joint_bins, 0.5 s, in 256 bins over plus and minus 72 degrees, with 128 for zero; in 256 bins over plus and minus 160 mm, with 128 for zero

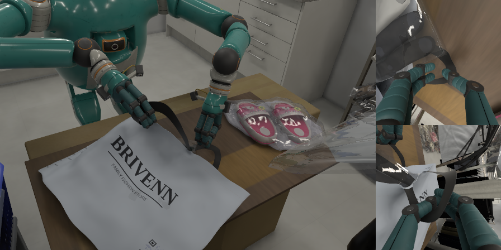R joints 101 71 -68 119 -151 56 -90, 656 -113 184, 86 28 -42, 46 -12 88, 0, tips 0 0 144, 12 0 145, -12 -1 146. L joints 100 47 -60 76 84 -75 -20, 648 77 37, 18 -29 -94, -34 88 -33, 12, tips 0 15 146, 12 -14 146, -12 -14 146. Torso joints 368. Camera 1187 -364 618, -66 45 -60, 53 85 6

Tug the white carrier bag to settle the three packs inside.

128 128 128 128 128 128 128 0 128 128 128 128 128 128 128 128 128 130 127 126 129 125 126 134 25 128 128 128 128 128 128 128 128 128 128
